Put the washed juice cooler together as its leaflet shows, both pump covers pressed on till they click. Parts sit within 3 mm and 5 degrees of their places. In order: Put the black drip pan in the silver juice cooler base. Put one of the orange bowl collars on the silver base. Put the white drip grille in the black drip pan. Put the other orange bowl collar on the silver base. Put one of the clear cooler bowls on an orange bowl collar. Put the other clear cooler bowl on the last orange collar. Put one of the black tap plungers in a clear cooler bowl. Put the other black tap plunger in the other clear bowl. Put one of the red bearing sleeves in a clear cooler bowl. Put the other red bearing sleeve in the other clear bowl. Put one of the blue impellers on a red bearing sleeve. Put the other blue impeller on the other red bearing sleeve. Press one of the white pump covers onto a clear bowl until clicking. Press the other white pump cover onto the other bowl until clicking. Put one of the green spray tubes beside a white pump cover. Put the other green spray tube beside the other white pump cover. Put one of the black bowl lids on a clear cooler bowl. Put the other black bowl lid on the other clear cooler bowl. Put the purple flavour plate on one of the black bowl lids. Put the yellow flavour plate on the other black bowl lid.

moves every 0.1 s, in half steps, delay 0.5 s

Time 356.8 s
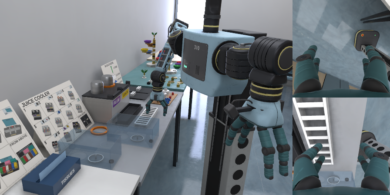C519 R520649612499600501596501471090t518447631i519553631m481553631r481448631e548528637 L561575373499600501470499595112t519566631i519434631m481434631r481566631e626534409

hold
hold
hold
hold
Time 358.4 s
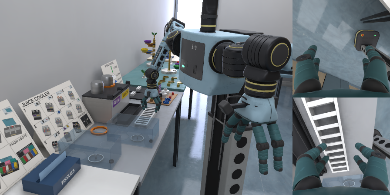C519 R511649628499600498587500451068t518457631i519542631m481542631r481459631e545526637 L559574375500600500470500595112t519566631i519434631m481434631r481566631e626534409

R495486497499590506500
R496486494499586506500e538508494
R498488490499578506500e538512494
R497490492500562504500e536514495
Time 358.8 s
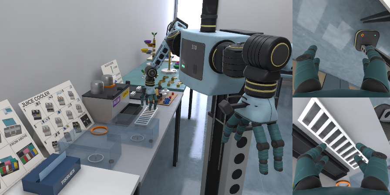C519 R508646632495600498549500413069t518457631i519542631m481542631r481458631e549526636 L559574375500600500470500595112t519566631i519434631m481434631r481566631e626534409

R499494493501544503500e521510497
R499496497499526502500
hold
hold
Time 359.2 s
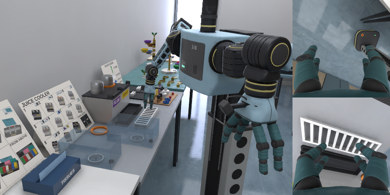C519 R507644632491600501497500400069t518457631i519542631m481542631r481458631e555526636 L559574375500600500470500595112t519566631i519434631m481434631r481566631e626534409

hold
R501514498
R502530496502498501500
R502548496
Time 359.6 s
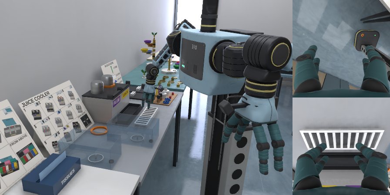C519 R507642631490599503471500404069t518457631i519542631m481542631r481458631e560528635 L559574375500600500470500595112t519566631i519434631m481434631r481566631e626534409

R500558500
R500562500
R500562500
R500556500
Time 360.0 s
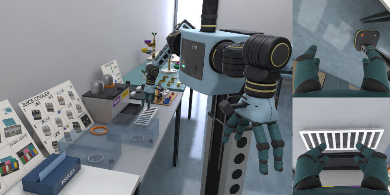C519 R507644630489599503471500404069t518457631i519542631m481542631r481458631e560528635 L559574375500600500470500595112t519566631i519434631m481434631r481566631e626534409

R500546500
R500528500
hold
hold
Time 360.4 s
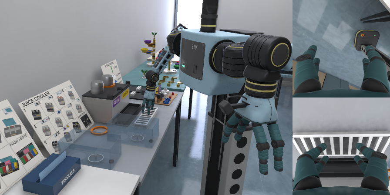C519 R507654630489599503472500404069t518457631i519542631m481542631r481458631e555534637 L559574375500600500470500595112t519566631i519434631m481434631r481566631e626534409

Rt500504500i500495500m500495500r500505500
hold
R500502500t500504500i500495500m500495500r500505500
Rt500504500i500492500m500492500r500508500
